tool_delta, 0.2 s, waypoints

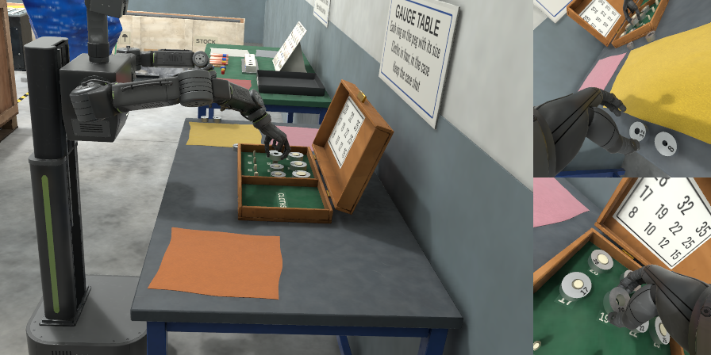R 76 658 1767, -1 100 0, 99 1 -13, 35, tips 12 16 104, 21 64 105, 5 63 105, -8 35 47, -18 35 42. L -165 638 2242, 0 100 0, -85 0 53, 50, tips 13 -8 105, 20 -71 105, 5 -70 105, -8 -34 56, -18 -33 50. Base. Camera 703, 3 39 92, 100 -7 0

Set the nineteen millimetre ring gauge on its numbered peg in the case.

R501500505500500500485t502524493i498486497m499488496r500500500l500500500 L500500500500500500501t500500500i500500500m500500500r500500500l500500499 B500500500
